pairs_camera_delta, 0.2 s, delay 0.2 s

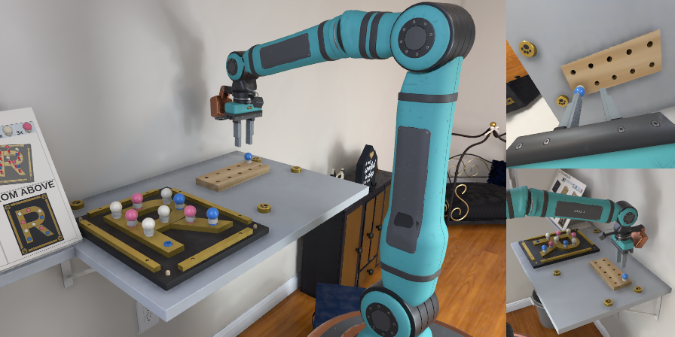R -29 -83 1248, -1 95 32, -73 21 -65, 34. Camera 437, 1 -94 -33

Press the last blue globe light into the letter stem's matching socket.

position x=+15 y=+6 z=+32 rotation rx=+0.6 ry=+0.1 rz=-0.4
